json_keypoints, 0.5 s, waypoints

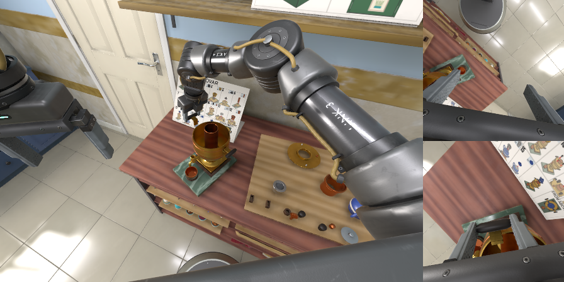R 683 1 1053, 20 12 -97, 51 -86 0, 54. L 325 208 1302, 0 0 -100, 0 100 0, 110. Camera 127 -10 1537, 64 -9 -77, -13 -99 0
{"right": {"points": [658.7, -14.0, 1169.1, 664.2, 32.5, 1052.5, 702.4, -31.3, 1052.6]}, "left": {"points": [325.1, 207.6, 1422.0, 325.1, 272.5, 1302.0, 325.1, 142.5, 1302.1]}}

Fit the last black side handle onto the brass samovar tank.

{"right": {"points": [672.4, -22.2, 1158.8, 677.9, 20.4, 1042.4, 715.3, -30.7, 1042.7]}, "left": {"points": [324.3, 206.8, 1422.0, 323.8, 271.8, 1301.9, 324.6, 141.8, 1302.0]}}
